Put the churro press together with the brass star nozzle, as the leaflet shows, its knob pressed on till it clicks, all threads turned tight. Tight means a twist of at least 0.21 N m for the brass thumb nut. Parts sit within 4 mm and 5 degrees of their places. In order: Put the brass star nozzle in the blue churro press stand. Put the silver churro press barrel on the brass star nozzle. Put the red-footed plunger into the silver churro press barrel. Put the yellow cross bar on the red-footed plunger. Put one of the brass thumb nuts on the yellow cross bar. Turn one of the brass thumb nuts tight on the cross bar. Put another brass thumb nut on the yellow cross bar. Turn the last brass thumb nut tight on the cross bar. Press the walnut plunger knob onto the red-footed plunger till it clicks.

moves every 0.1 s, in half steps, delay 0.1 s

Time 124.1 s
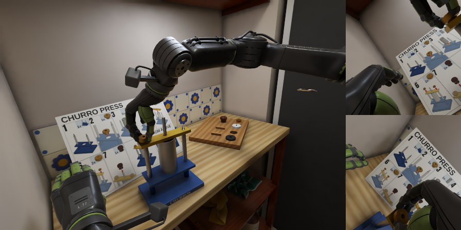C518 R479551350500600500417500556020t516530624i524564625m506567625r490542557l479541552e563502383 L447573325455565562538576448096t515512623i521394624m504394625r487393622l472396602e532597248

R505496502500522500500t503533485i497484494m499482492r500501499
R506496503500522500500
R506496503500522500500
R506496503502522499500
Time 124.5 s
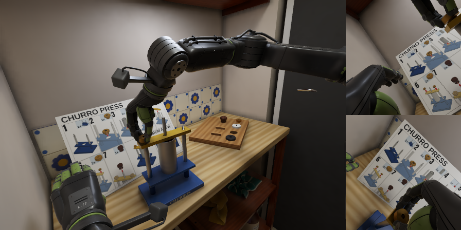C518 R479551350500600499428500569020t516531624i524563625m506567625r490543556l478541551e560502380 L447573325455565562538576448096t515512623i521394624m504394625r487393622l472396602e532597248

R506496503502520499500
R506496503500516500500
R506496503500510500500
R506496503500508500500
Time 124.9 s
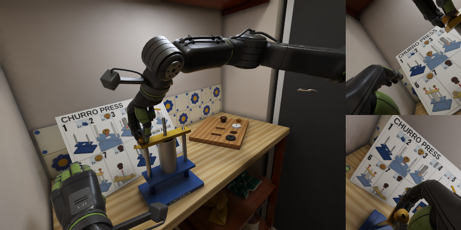C518 R479551350500600500437500578020t516531624i524563625m506567625r490543556l478541551e558502376 L447573325455565562538576448096t515512623i521394624m504394625r487393622l472396602e532597248

R506496503500508500500
R506496503500508500500
R506496503500508500500
R507496505500514500500
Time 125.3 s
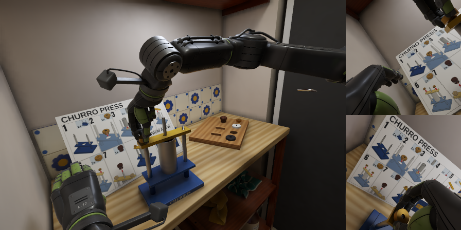C518 R479551350500600500441500581020t515531624i524563625m506567625r490543556l478541551e558502375 L447573325455565562538576448096t515512623i521394624m504394625r487393622l472396602e532597248

R507496505500518500500
R507496505501516497500
R507496505501512497500
R509496504500510500500
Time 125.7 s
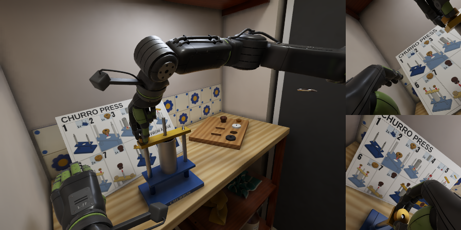C518 R479551350500600500450500587020t515531624i524563625m506567625r490543556l478541551e556502372 L447573325455565562538576448096t515512623i521394624m504394625r487393622l472396602e532597248

R509496504500508500500e496494489
R509496504500508500500
R509496504500508500500
R509496504500508500500
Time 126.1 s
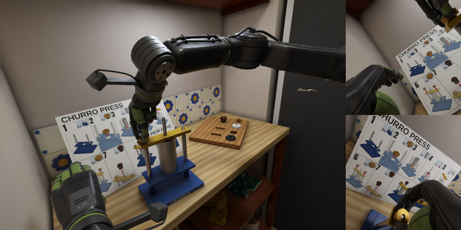C518 R479551350499600500455500589020t515531624i524563625m506568625r490543556l478541551e556501371 L447573325455565562538576448096t515512623i521394624m504394625r487393622l472396602e532597248

R509496504501508497500
R509496504501508497500t506532486i497484494m499480492
R509496504500508500500
R509496504500510500500
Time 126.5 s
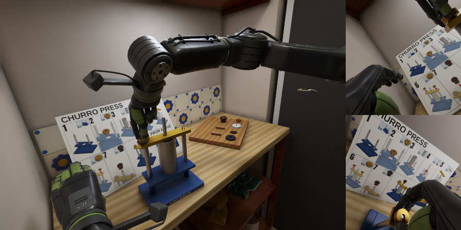C518 R479551350500600500459500591020t515531624i524563625m507568625r490543556l478541551e555502369 L447573325455565562538576448096t515512623i521394624m504394625r487393622l472396602e532597248

R509496504500510500500
R509496504499514498500
R509496504499520498500
R509496504502522499500
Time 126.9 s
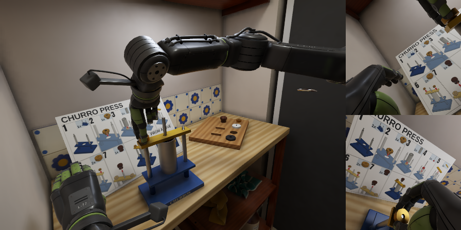C518 R479551350500600499467501594020t515531624i525563625m507568625r490543556l478541551e554502367 L447573325455565562538576448096t515512623i521394624m504394625r487393622l472396602e533597248

R509496504502522499500
hold
hold
R511496503500504500500
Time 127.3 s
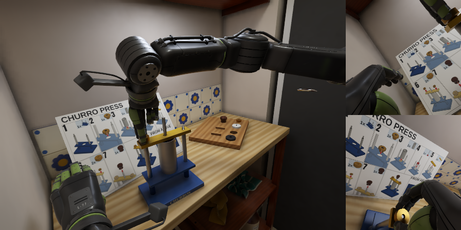C518 R478551350500600500478500597020t514531624i525562625m507568625r490543556l478541551e553503363 L447574325455565562538576448096t515512623i521394624m504394625r487393622l472396602e533597248

Rt508532485m498479490
hold
R504496500500500500500
hold
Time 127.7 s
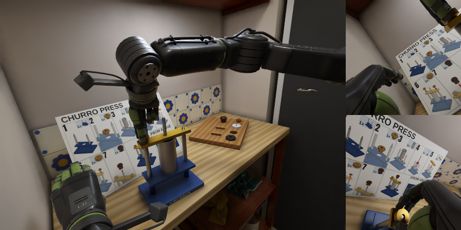C518 R478551350499600500479500598019t516531624i525562625m505568625r490543556l478541551e553503363 L447573325455565562538576448096t515512623i521394624m504394625r487393622l472396602e533597248

R507496501
hold
R504498500500500500500
hold
hold
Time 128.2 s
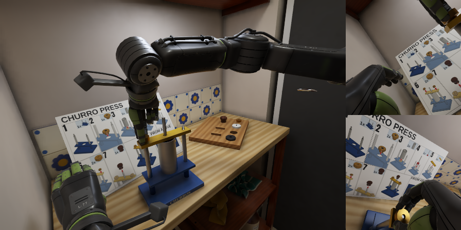C518 R478551350499600500478500598019t516531623i524562625m505568625r490543556l478541551e553503363 L447573325455565562538576448096t515512623i521394624m504394625r487393622l472396602e532597248

hold
R504498500500500500500
hold
Rt506531486
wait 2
Rt503518494i498492497m501488495
Rt500502500i500499500m500499500
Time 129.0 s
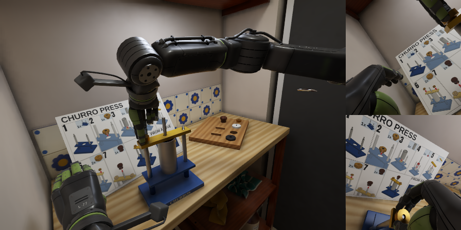C518 R478551350499600500477499597019t516531623i524562625m504568625r490543556l478541551e552503363 L447573325455565562538576448096t515512623i521394624m504394625r487393622l472396602e532597248

Rt500498500i500502500m500502500
Rt500497500i500504500m499504500
Rt501493500i500506500m500505500r500499502l500499501
R503498501t500493500i499507500m501505500r500499504l500499503
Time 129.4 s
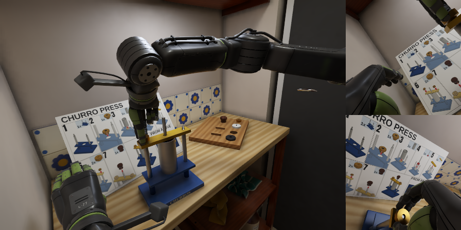C518 R478551350499600500477500597025t515528624i524565625m505571625r490543556l478541551e552503363 L447573325455565562538576448096t515512623i521394624m504394625r487393622l472396602e532597248

Rt500495500m501500500l500499503
Rm501497500r500499506l501499505
Ri500500501m501497500l500500504
Rt500500501r500499505l500500503
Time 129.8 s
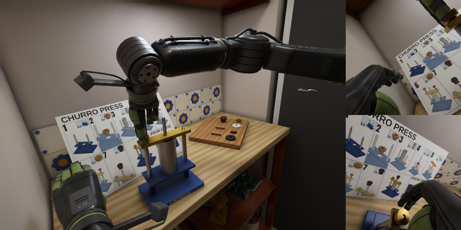C518 R478551350499600500478500597035t515522624i523572625m505573625r490541561l478540555e552503363 L447573325455565562538576448096t515512623i521394624m504394625r487393622l472396602e532597248

R504496500499488498500r500500502l500500502
R508496502501460497500r500500502
R512496505499436498500
R511496503499426498500l501500501
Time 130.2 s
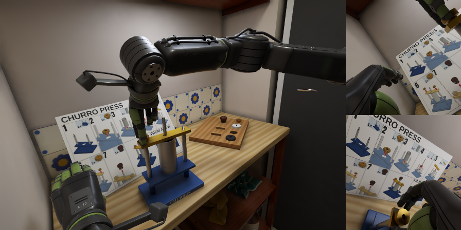C518 R479551350500600500465500594035t515522625i524571626m506572625r490541565l478540558e554503367 L447573325455565562538576448096t515512623i521394624m504394625r487393622l472396602e532597248

R505496502500426500500e533498564
R503498498500426500500l500499501
R503498498500432500500
R503498498498446501500
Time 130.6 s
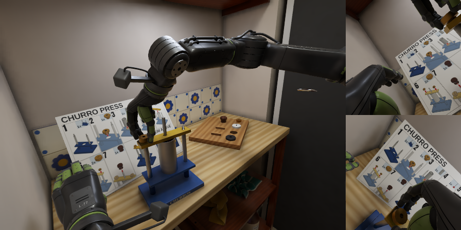C518 R479550351500600500421500562035t515522625i524571626m506572625r490540566l479539559e561502381 L448573325455565562538576448096t515512623i521394624m504394625r487393622l472396602e532597248

R503496501498458501500
R503498501500464500500
R503498501500472500500e511504515
R504498500500484500500
